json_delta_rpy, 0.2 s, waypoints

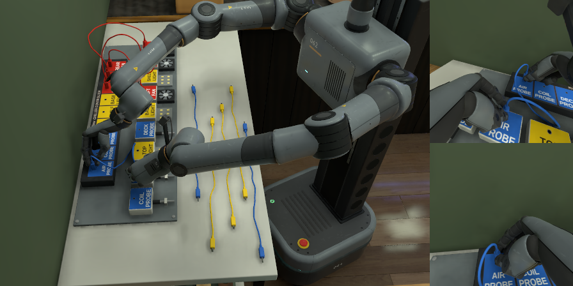R 822 -118 63, 39 44 -81, 70 -72 -5, 0, tips 15 40 121, 25 60 125, 6 46 119, -13 41 59. L 722 -32 61, 5 -61 -79, -97 -21 11, 0, tips 16 -42 122, 25 -62 127, 6 -42 119, -14 -43 56. Base. Camera 896 770 1040, -31 -60 -74, -89 46 0

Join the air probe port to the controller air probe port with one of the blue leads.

{"right": {"position": {"x": 0.8, "y": -0.4, "z": -2.3}, "rotation": {"roll": 0.0, "pitch": -0.1, "yaw": -1.0}, "thumb": {"thumb_x": 10.0, "thumb_y": 42.0, "thumb_z": -27.1}, "index": {"index_x": -3.0, "index_y": -33.0, "index_z": -17.1}, "middle": {"middle_x": 0.0, "middle_y": -12.4, "middle_z": -8.1}, "ring": {"ring_x": 0.0, "ring_y": 1.0, "ring_z": -2.0}}, "left": {"position": {"x": -0.7, "y": 0.5, "z": -1.2}, "rotation": {"roll": 0.0, "pitch": 0.2, "yaw": 0.0}, "thumb": {"thumb_x": 9.5, "thumb_y": -44.8, "thumb_z": -31.6}, "index": {"index_x": -3.0, "index_y": 36.1, "index_z": -18.1}, "middle": {"middle_x": 0.0, "middle_y": 13.9, "middle_z": -10.1}, "ring": {"ring_x": -0.1, "ring_y": 0.1, "ring_z": 0.0}}}
